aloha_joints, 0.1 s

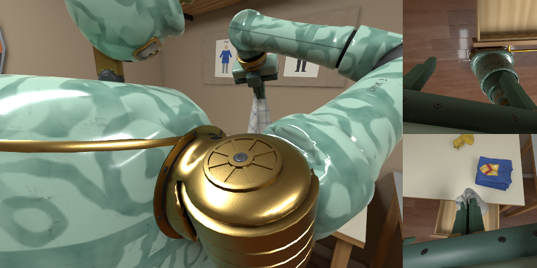R joints 118 25 -73 111 115 -121 108, 493 -54 1266, 70 10 -71, 25 -96 12, 2. L joints 77 54 -64 120 132 -129 94, 415 240 1009, -1 -2 -100, -26 -96 2, 108. Torso joints 331. Base. Camera -74 -307 1320, 72 63 -29, 65 -76 -1
[1.343, 0.943, -1.117, 2.096, 2.298, -2.258, 1.643, 0.98, 2.057, 0.437, -1.268, 1.944, 2.002, -2.119, 1.877, 0.02, 0.331, 0.000, 0.000, 0.000]

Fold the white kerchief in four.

[1.342, 0.945, -1.116, 2.096, 2.297, -2.257, 1.642, 0.98, 2.057, 0.436, -1.268, 1.943, 2.002, -2.119, 1.877, 0.03, 0.331, 0.006, 0.054, -0.001]
